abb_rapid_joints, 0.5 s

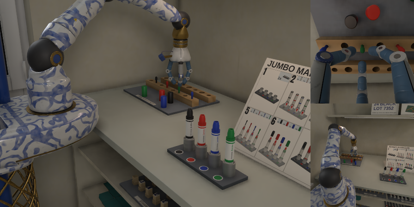R joints -20 49 -30 77 26 61 -72, 616 26 85, -1 1 -100, 53 85 1, 28, tips 0 -22 146, 19 11 147, -19 11 147. Torso joints 491. Base. Camera -291 -1138 522, 53 78 -34, 83 -56 -1
MoveAbsJ [-20.1,49.0,-29.7,77.4,26.4,60.8,-72.0], vmax, fine, tool0;
g_MoveTo 28.3;
Set_thumb [0.0,-22.1,146.3];
Set_index [19.2,11.0,146.6];
Set_middle [-19.4,11.1,146.7];
Set_torso [490.6];
Set_base [0.0,0.0,0.0];

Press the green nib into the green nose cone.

MoveAbsJ [-20.4,51.0,-30.2,77.9,28.2,58.8,-73.1], vmax, fine, tool0;
g_MoveTo 11.8;
Set_thumb [0.0,-14.7,146.3];
Set_index [11.3,6.4,146.7];
Set_middle [-10.6,6.1,146.8];
Set_base [0.2,-0.1,0.0];
